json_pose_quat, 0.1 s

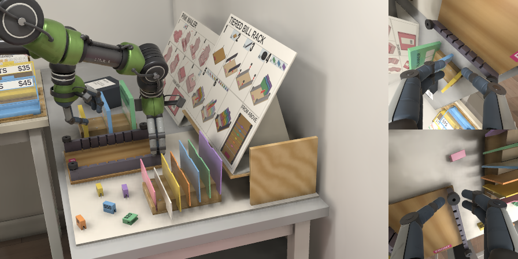R 611 -44 63, -3 -22 -97, -14 -96 22, 31, tips 0 -24 145, 12 24 146, -12 24 146. L 464 128 117, 44 38 -81, -75 -34 -57, 30, tips 0 24 145, 12 -23 146, -12 -24 147. Base. Camera 352 -1324 691, 25 88 -41, 95 -29 -5
{"right": {"position": [0.611, -0.044, 0.063], "rotation": [0.112, 0.991, -0.071, -0.007], "gripper": 0.031, "thumb": [0.000, -0.024, 0.145], "index": [0.012, 0.024, 0.146], "middle": [-0.012, 0.024, 0.146]}, "left": {"position": [0.464, 0.128, 0.117], "rotation": [0.291, -0.813, 0.495, -0.094], "gripper": 0.030, "thumb": [0.000, 0.024, 0.145], "index": [0.012, -0.023, 0.146], "middle": [-0.012, -0.024, 0.147]}, "base": [0.000, 0.000, 0.000]}

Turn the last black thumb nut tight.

{"right": {"position": [0.610, -0.044, 0.063], "thumb": [0.000, -0.025, 0.145]}, "left": {"position": [0.493, 0.128, 0.113], "rotation": [0.325, -0.894, 0.295, -0.088], "gripper": 0.031, "middle": [-0.012, -0.024, 0.146]}}
